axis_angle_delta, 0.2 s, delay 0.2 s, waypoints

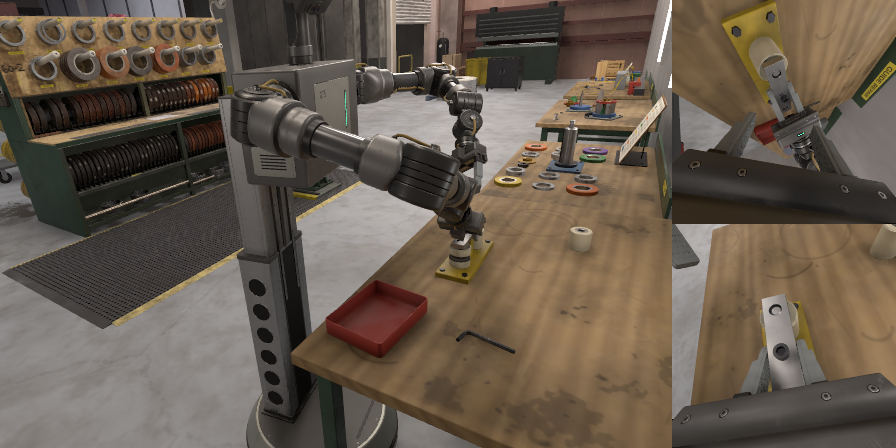R 473 92 80, 13 69 -71, 98 -18 0, 34. L 455 169 189, 12 -70 -71, 72 -43 55, 72. Base. Camera 577 -1005 592, -38 83 -40, 92 39 -7

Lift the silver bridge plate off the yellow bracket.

right position: 0.0 -0.1 0.0; rotation: -0.56 0.75 -0.34 0.5; gripper: 2.4
left position: 0.1 -0.1 -0.1; rotation: 0.12 -0.69 -0.72 27.9
base: 0.0 0.0 0.0
